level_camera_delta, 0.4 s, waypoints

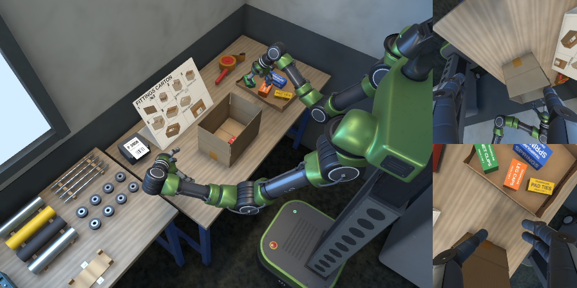R 232 1162 1211, 9 99 12, 100 -9 -2, 57, tips 0 -38 145, 12 36 147, -12 36 147. L -129 1117 681, 47 78 42, -38 -25 89, 126, tips 0 75 146, 12 -74 147, -12 -74 146. Base. Camera 1368, 0 82 58, 100 -1 0

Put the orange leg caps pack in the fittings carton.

R567592640506551509501t500500500i500500500m500500500 L500500500500500500500i500500500m500500500 B500500500
